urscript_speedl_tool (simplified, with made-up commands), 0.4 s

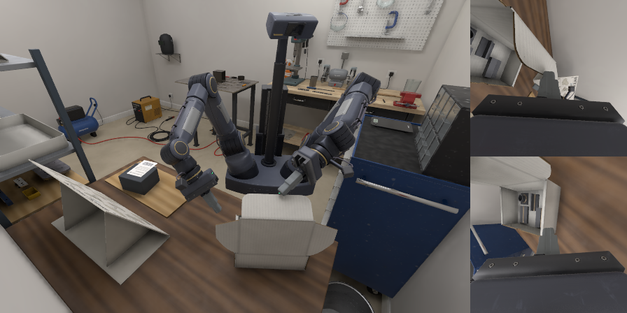R -52 504 484, 56 78 -27, -82 55 -15, 0. L 136 380 433, -73 49 -47, -41 -87 -26, 0. Base. Camera 640, 1 53 85, 100 -1 0

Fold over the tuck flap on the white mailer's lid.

right: speedl(in_tool([-0.001, 0.000, -0.001, 0.00, 0.00, 0.00]), a=5)
right: rq_move(255)
left: speedl(in_tool([-0.018, -0.067, 0.023, 0.00, 0.00, 0.00]), a=5)
left: rq_move(255)
set_base([0.000, 0.000, 0.000])
